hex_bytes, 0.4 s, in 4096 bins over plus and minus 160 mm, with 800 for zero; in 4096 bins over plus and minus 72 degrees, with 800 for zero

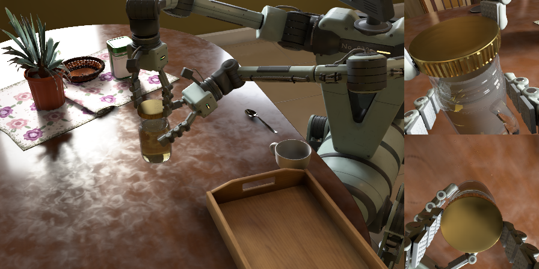R -143 682 1183, 0 100 0, -85 0 52, 74. L -139 759 1186, -80 41 -44, -48 0 88, 79. Camera 838, -2 55 84, 100 3 0

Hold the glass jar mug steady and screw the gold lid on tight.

7FE80284080080080072C800800800800800800676
